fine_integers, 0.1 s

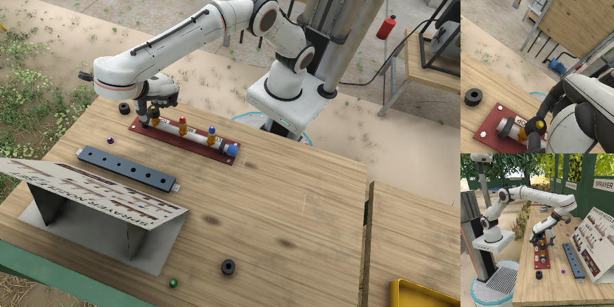R 609 -178 89, 0 -1 -100, -95 -31 0, 16, tips 24 40 155, 25 90 157, 9 64 89, -15 61 80, -31 60 72. Camera 946 340 767, -47 -29 -83, -64 76 9
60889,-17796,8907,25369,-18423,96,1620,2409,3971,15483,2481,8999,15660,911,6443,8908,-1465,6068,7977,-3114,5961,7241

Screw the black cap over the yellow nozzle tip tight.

60829,-17832,8764,25786,-17885,-40,1756,2435,3922,15479,2431,9142,15652,913,6452,8911,-1493,6073,7942,-3045,5936,7289
